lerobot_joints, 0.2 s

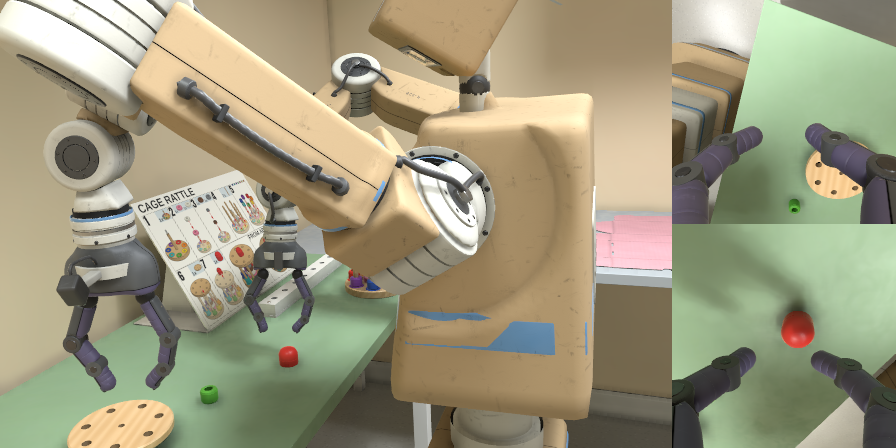R joints 117 11 -125 103 -44 17 -20, 386 -88 73, 0 19 -98, -92 -39 -8, 42, tips 0 -30 146, 0 29 146. L joints 150 44 -134 122 -71 33 -2, 328 334 201, 0 0 -100, 94 35 0, 32, tips 0 25 146, 0 -24 146. Torso joints 447. Base. Camera -117 777 495, 39 -89 -24, -92 -39 -7
{"right_j1.pos": 117.4, "right_j2.pos": 10.6, "right_j3.pos": -125.0, "right_j4.pos": 102.5, "right_j5.pos": -44.3, "right_j6.pos": 17.4, "right_j7.pos": -20.1, "right_grip.pos": 33, "right_thumb_x.pos": 0.0, "right_thumb_y.pos": -29.8, "right_thumb_z.pos": 145.9, "right_index_x.pos": 0.0, "right_index_y.pos": 28.5, "right_index_z.pos": 146.3, "left_j1.pos": 149.5, "left_j2.pos": 44.3, "left_j3.pos": -133.7, "left_j4.pos": 122.0, "left_j5.pos": -71.1, "left_j6.pos": 32.7, "left_j7.pos": -2.0, "left_grip.pos": 26, "left_thumb_x.pos": 0.0, "left_thumb_y.pos": 24.6, "left_thumb_z.pos": 146.3, "left_index_x.pos": 0.0, "left_index_y.pos": -24.2, "left_index_z.pos": 146.4, "t1.pos": 446.5, "forward.pos": 0.0, "left.pos": 0.0, "turn_left.pos": 0.0}

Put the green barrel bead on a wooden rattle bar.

{"right_j1.pos": 118.0, "right_j2.pos": 8.1, "right_j3.pos": -125.7, "right_j4.pos": 102.5, "right_j5.pos": -41.7, "right_j6.pos": 14.6, "right_j7.pos": -30.9, "right_grip.pos": 33, "right_thumb_x.pos": 0.0, "right_thumb_y.pos": -30.0, "right_thumb_z.pos": 145.9, "right_index_x.pos": 0.0, "right_index_y.pos": 28.6, "right_index_z.pos": 146.2, "left_j1.pos": 149.5, "left_j2.pos": 44.4, "left_j3.pos": -133.7, "left_j4.pos": 122.0, "left_j5.pos": -71.1, "left_j6.pos": 32.7, "left_j7.pos": -2.0, "left_grip.pos": 26, "left_thumb_x.pos": 0.0, "left_thumb_y.pos": 24.6, "left_thumb_z.pos": 146.4, "left_index_x.pos": 0.0, "left_index_y.pos": -23.8, "left_index_z.pos": 146.3, "t1.pos": 446.6, "forward.pos": 0.0, "left.pos": 0.0, "turn_left.pos": 0.0}
